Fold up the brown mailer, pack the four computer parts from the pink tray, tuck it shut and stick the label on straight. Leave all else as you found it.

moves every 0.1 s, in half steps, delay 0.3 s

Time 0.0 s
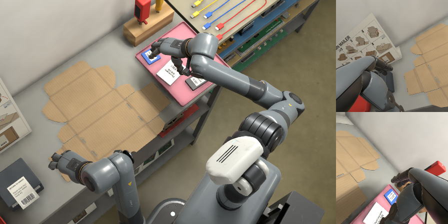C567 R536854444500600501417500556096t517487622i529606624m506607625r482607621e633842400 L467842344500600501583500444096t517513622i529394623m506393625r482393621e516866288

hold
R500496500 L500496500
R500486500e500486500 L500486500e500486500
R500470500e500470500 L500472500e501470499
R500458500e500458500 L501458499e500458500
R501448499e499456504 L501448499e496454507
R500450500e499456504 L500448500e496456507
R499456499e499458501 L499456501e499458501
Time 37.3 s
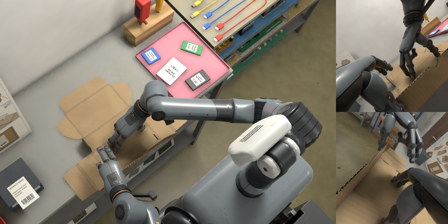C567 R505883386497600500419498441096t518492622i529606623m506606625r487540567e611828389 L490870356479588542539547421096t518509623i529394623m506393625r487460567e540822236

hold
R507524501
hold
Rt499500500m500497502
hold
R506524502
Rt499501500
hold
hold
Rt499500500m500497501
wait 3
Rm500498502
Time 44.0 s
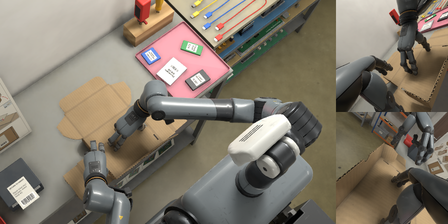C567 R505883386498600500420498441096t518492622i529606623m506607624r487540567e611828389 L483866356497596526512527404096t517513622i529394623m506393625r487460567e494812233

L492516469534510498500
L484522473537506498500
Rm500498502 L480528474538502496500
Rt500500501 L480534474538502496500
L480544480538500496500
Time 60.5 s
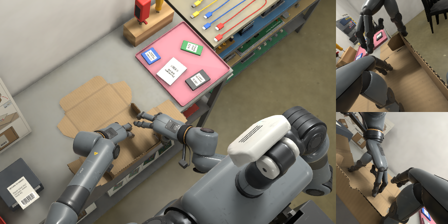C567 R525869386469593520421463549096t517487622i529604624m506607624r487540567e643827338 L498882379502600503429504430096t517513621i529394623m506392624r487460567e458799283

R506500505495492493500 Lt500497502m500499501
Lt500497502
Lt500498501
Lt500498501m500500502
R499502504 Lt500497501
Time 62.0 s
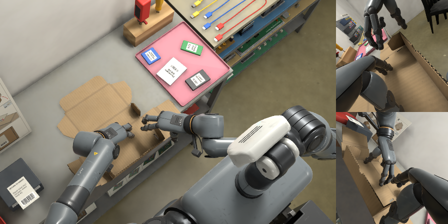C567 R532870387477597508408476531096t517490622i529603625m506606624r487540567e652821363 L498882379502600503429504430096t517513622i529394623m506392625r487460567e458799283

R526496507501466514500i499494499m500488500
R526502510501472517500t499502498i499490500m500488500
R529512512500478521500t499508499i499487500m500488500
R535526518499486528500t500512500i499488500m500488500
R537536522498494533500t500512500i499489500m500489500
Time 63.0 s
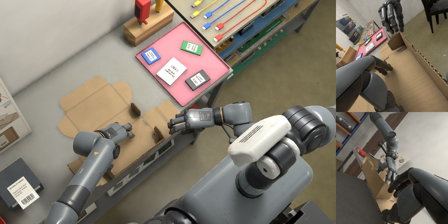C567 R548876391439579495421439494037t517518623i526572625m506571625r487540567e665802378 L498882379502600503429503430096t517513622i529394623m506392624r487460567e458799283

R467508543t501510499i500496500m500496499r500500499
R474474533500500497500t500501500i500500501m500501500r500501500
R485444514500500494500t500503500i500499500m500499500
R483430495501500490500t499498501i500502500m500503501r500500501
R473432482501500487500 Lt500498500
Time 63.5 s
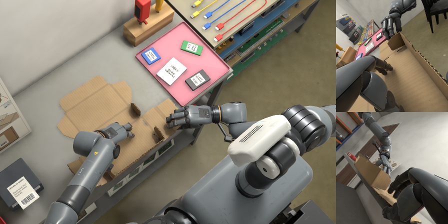C567 R544883399427568495432427495027t517525623i525569624m506568624r487540566e656812378 L498882379502600503429503430096t517513622i529394623m506393624r487460567e458799283

R463442473500500484500
R455454466500500484500 Lm500502502
R454470465500500484500t501505499 Lt500498501
R461484469501500487500t502507499
R488496489499500492500t503509499
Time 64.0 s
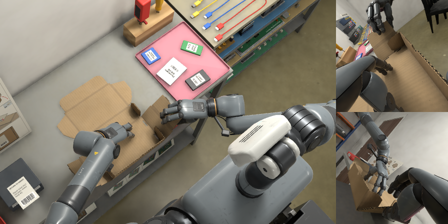C567 R538866395435576495424435494035t515519624i526570625m506570625r487540567e661805381 L498882379502600503429503430096t517513622i529394623m506393624r487460567e458799283

R515508510t505510499r500499500
R543526530497500503500t505511499
R563538534498500506500t505511498
R574538504498500499500t504510498 Lt500499500
R569528470499502489500t503507499
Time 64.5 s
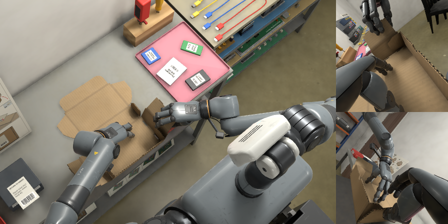C567 R535865392441581496419441493034t515520624i526570625m506570625r487541567e660805383 L498882379502600503429504430096t517512622i529394623m506393625r487460567e458799283

R542516470t501503500 Lt499500500
Rt498496501 Lm500501501
R499502502t498494501
Rt498494501
R500496503
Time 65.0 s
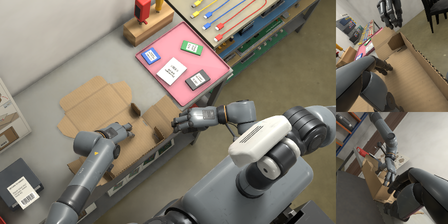C567 R550871390444583496418444494023t519530623i526570625m506570625r487540567e667798377 L498882379502600503429504430096t517512622i529394623m506393625r487460567e458799283

R498460506 Lt501500500
R495424509
R485420514501496496500
R477436517502490491500
R468464525502484486500 Lm500501502
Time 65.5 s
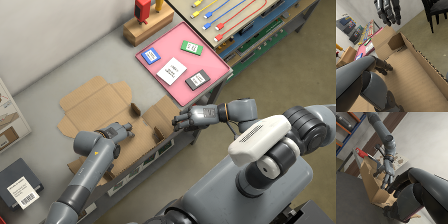C567 R550865390444583496418444494030t517524624i526570625m506570625r487540567e668796378 L498882379502600503429503430096t517513622i529394623m506393624r487460567e458799283

R462492528502478480500
R464506529504478480500 Lt500501500
R468508530505482483500
R471508527505482483500e438466568
R469508526503482481500 Lm500500501
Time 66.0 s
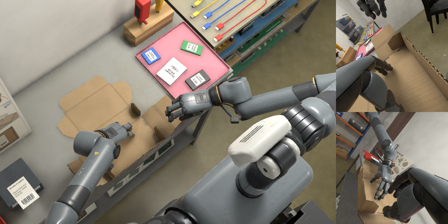C567 R543854395455589491413455481030t517524624i526570625m506570625r487540567e663782396 L498882379502600503429503430096t517512622i529394623m506393625r487460567e458799284

R469510526502482483500
R465508528502482483500
R461510529504478480500e413470551
R457512534505474476500e402472548
R454514534504474474500
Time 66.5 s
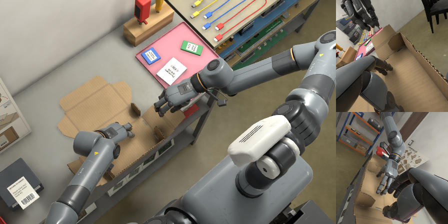C567 R535857401472595489411469466030t517524624i526570625m506570625r487540567e645772415 L498882379502600503429504430096t517513622i529394623m506393625r487460567e458799283

R454514534504474474500
R453512533505474476500 Lt500501500
R448514532505478476500
R435522528502486483500
R431532524499492489500
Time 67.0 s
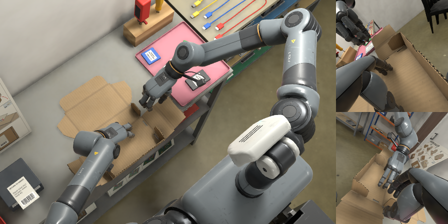C567 R525861409496599489417490444030t517524624i526570625m506570625r487540567e619766426 L498882379502600503429504430096t517513622i529394623m506393625r487460567e458799283

R450542515497496495500
R475548504
R494550500
R503542500
R503524500
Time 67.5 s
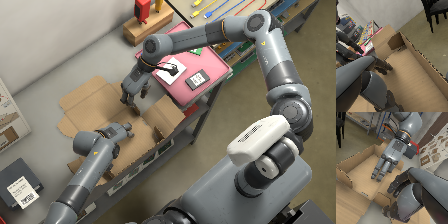C567 R511869414509599489423500436030t517524624i526570625m506570625r487540567e594771427 L498882379502600503429504430096t517513622i529394623m506393625r487460567e458799283

R499508502
hold
hold
hold
hold
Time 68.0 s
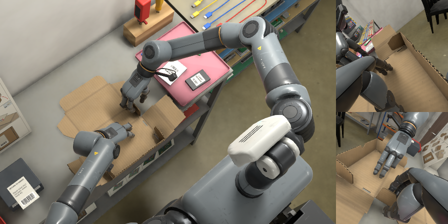C567 R511875414508599489423500436030t517524624i526570625m506570625r487540567e592777426 L498882379502600503429504430096t517513622i529394623m506393625r487460567e458799283

Lt500499500
R499502502
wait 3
Rt500503500i500499500m500498500
Rt500506500i500495500m500495500
Rm500495500 Lt500501499
Rt500505500i500495500m500495500 Lt500502499
Rt500504500i500495500m500495500 Lt500503498
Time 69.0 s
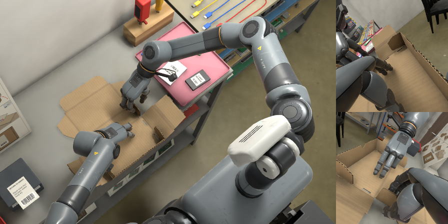C567 R511875413508599489423500436029t517524624i526570625m506570625r487540567e592777426 L498882379502600503429504430096t517513622i529394623m506393625r487460567e458799283

Rt500504500i500495500m500495500 Lt500504498
Rt500504500i500495500m500495500
Rt500505500i500495500m500495500 Lt500499501
Rt500505500i500495500m500494500 Lt500497502
Rt500505500i500495500m500494500 Lt500497502
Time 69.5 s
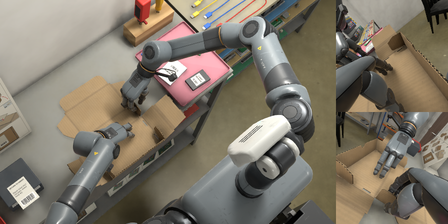C567 R511875413508599489423500436015t517531624i525563625m506563625r487540567e592777426 L498882379502600503429504430096t517515620i529394623m506393625r487460567e458799283

Rt500505500i499495500m500494500
Rt500502500m500499500 Lt500498501m500501501
Rt501510496i500496498m500495497r500501499
Rt502521491i499492496m500490494r500500497 Lt500497501
Rt504530485i499487493m500486491
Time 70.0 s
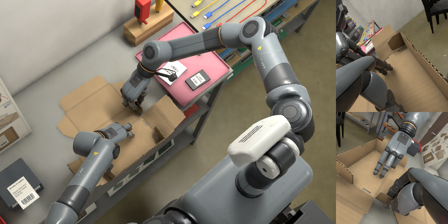C567 R511875413508599489423500436001t517537624i524555625m506555626r487540567e592777426 L498882379502600503429504430096t517515621i529394623m506392624r487460567e458799283

Rt504527487r500500497 Lt500497501
Rt504527487i499486494m500485492r500500497 Lt500497501
Rr500500497 Lm500502502
Rr500500497 Lt500497501
Lt501497500m500503502
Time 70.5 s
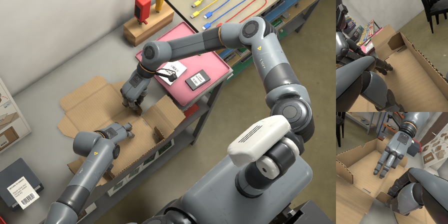C567 R511875413508599489423500436000t517540623i524554624m506554624r487540563e592777426 L498882379502600503429504430096t517514621i529394623m506392624r487460567e458799283

Rr500501497 Lt501497500
Lt500498500
L500518497t500501499
Rr500501499 L500506497t499505498
R500502506 L498490499
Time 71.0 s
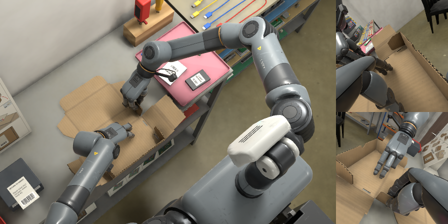C567 R511875413508599489423500436000t517540623i524554624m506554625r487540559e592777426 L498882379502600503429504430096t517512621i529394623m506392624r487460567e458799283

R499500523 L504486517t500502500
R496500541r500501499 L507490541497498503500t500499502
R492502552500498500500 L512496553m500499499
R491500553 L511500555499498502500t500498501
R489500555501498498500 L509500553500496500500m500498499
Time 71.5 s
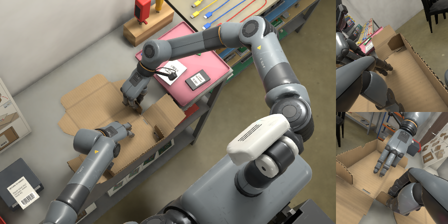C567 R511875415508599489423500436000t517541623i524554624m506554624r487542557e592777426 L498880380501600501429501430096t517516619i529394623m506394626r487460567e458798285

R489502555 L509500553e512504547
R492500554500498500500 L509498553
R494500553 L511500552500498500500
R495500536 L507510535
R498502514 L504518514
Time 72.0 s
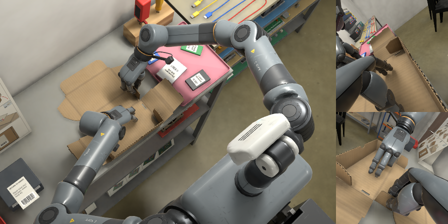C567 R509875430509599489424500435000t517541623i524554624m506554625r486543556e587781424 L501880395500600500431500428096t517513621i529394623m506393625r487460567e461801297

R502500501 L503524500502500501500
R501500498 L500530494
L500530494
hold
hold
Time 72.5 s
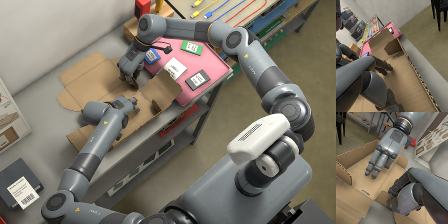C567 R508875437509599489424500435000t517541623i524554624m506554625r486543556e582785421 L502881403501600501431501427096t517513621i529394623m506393624r487460567e464803305

hold
Lm500499502
Lt501498501
hold
Rt505526488i499485493
Lt501497500
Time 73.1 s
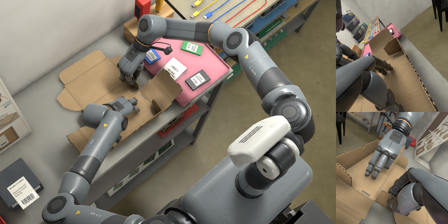C567 R508875437509599490424500435000t517541623i524555624m506554625r486543556e582785421 L502882403502600504431504427096t517514621i529394623m506394624r487460567e465804304

R502502501500500500500 Lm500498502
R511498502509502508500
R523494499520504517500 Lt500499500
R528490490526504522500 Lt499503499
R526492483526502522500 Lt500505498
R521496479526500522500
R518500476526500522500 L494526495
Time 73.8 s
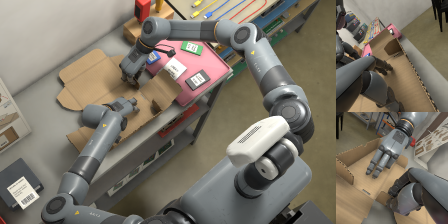C567 R509875437505600495424500435000t517541623i524554624m506554625r486543556e590781425 L502882403502600504431505428096t517512621i529394623m506393624r487460567e465804304

R518504473526498522500
R519510472526498522500 Lm500503502
R522518472526498522500
R524526470524498521500 Lm500505502
R524536473520498517500t504527487i499486494
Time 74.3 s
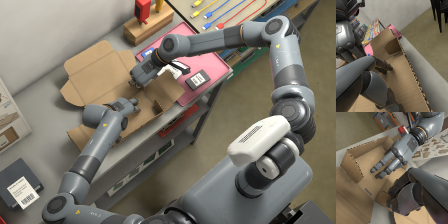C567 R514872433481596523423500437000t517540623i524554624m506553624r486543556e610776427 L503882403503600504430505428096t517517619i529394623m506389624r487460567e465804304

R521546476514500512500 Lm500506502
R520554483509500505500 Lm500507502
R515558492504500501500 L494522498
R506546502 L494510498m500509503
L493492496
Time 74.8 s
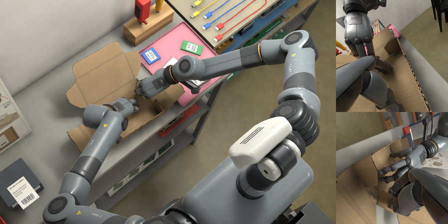C567 R518874427464583543423499436000t513541622i524555624m506553624r486543556e625786421 L503882402502600504431505428096t517517619i529394623m506389624r487460567e465804304

L488466495492502503500t500498502m500511502
L480444496496504502500t500496503m500506501
L486456498m500497499
L493486499m500495498
Lm500495498
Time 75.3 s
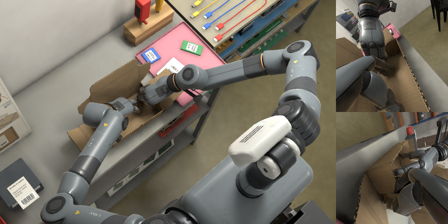C567 R519880426463581545423500436000t514541623i524555625m506553624r486543556e628792418 L502879401501600501431501428096t517517619i529394623m506397627r487460567e463802303

L499502504
hold
hold
hold
hold
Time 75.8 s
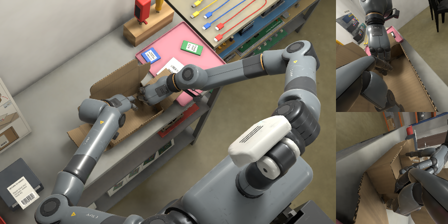C567 R519880426463581545423500436000t514541623i524555625m506553624r486543556e628792418 L500873400500600501430501429096t517513622i529394623m506394625r487460567e461799302

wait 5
R502522507
R500524506
R501524508
hold
R499518507
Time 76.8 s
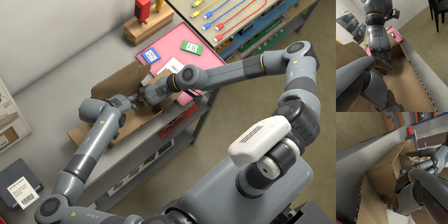C567 R520880425462581545423500436000t514541623i524555625m506553624r486543556e628793418 L500873400500600501430501429096t517513622i529394623m506393624r487460567e461799302

hold
hold
hold
hold
hold
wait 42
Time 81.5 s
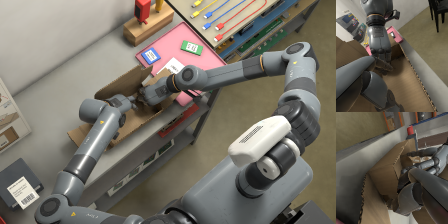C567 R519881426462581545423500436000t515541623i524555625m506553624r486543556e628793417 L500873400500600501430501429096t517513622i529394623m506393624r487460567e461799302

hold
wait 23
R499510507 L498470506500502500500t500493502i499508501m500504500
R501506508 L495440506500504500500t500487502i499513501m500509500
R500506506 L481432497t500486502i499515501m500512500
R500508506 L466444481497502500500i499513500m500512500
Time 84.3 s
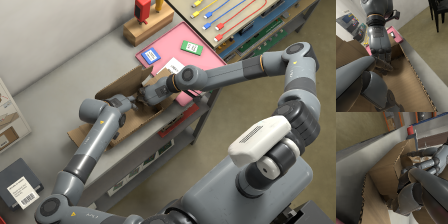C567 R520881426462581545423500436000t515541623i524555625m506553624r486543556e628794417 L500872400500600500430500429096t517513622i529394623m506393624r487460567e461799302

L453458469i499513500m500512500e475462465
L445472460500502497500i499512500m500512500
L440484456502502494500t499512497i499510500m500512500
L437492453506502490500i500505500m500512500
L435500453512504486500t500499500i500501500m500501500
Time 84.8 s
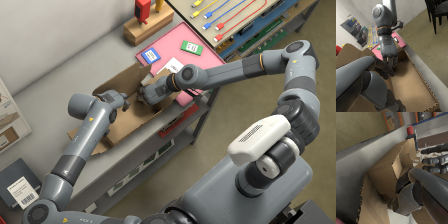C567 R519880426463581545423500436000t515541623i524555625m506553624r486543556e627792418 L492857395500600500428500430067t517497625i527416625m506411624r487460567e455791297

L436506452516504482500t501483501i500504499m500501499r500500498
L437508450516504479500t500494500i500501500m500503500r500500499
L437508450516506479500t500494499i500501500r500500501
L436510452517506480500t500494499r500500501
L436510452517506480500t500488500m500501500
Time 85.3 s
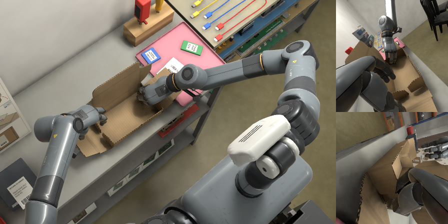C567 R519880426463581545423500436000t515541623i524555625m506553624r486543556e627792418 L476856383512599511427516434057t517496624i526425624m506420624r487460566e453788280

L439512452516506479500t500496500i500502500m500502500e510518482
L443516456514506481500t500486499i499507499m500507498r500500498e510518495
L454534465512504486500t500498500i500499500m500499500r500500499e511526509
L467554477507502492500t500497500i500499500m500499500r500500501e511530521
L482570487501502496500t500500501i500496500m500496501r500500501
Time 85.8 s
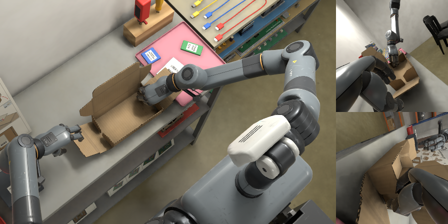C567 R519880426463581545423500436000t515541623i524555625m506553624r486543556e627792418 L460858370531592525429540442046t517487624i526425624m506426624r487460567e456793270

L493570496t500499500i500498500
L512544513500500500500
L532512528503498497500
L538488533509500489500
L536476532513500482500
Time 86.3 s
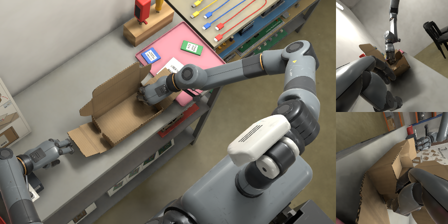C567 R519880426463581545423500436000t515541623i524555625m506553624r486543556e627792418 L454871365537588529431547446041t517482624i526425624m506425624r487460567e459801275

L538476533514500481500m500496501e508514509
L541482536513500482500e508514512
L545488537510500485500m500496501
L545492537508500488500m500498501
L545498537505500491500m500500501
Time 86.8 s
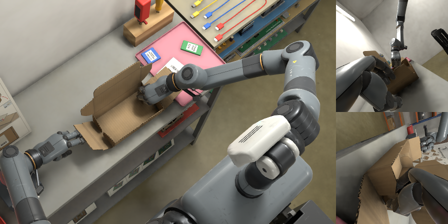C567 R519880426463581545423500436000t515541623i524555625m506553624r486543556e627792418 L464867373548579539438562451041t517482623i526424624m506425624r487460567e462805277

L541500538504500493500m500501500
L542506537m500501500
L542512537499500502500m500501500e505506518
R500508500 L537516530494500510500m500501500
L533516526487500518500
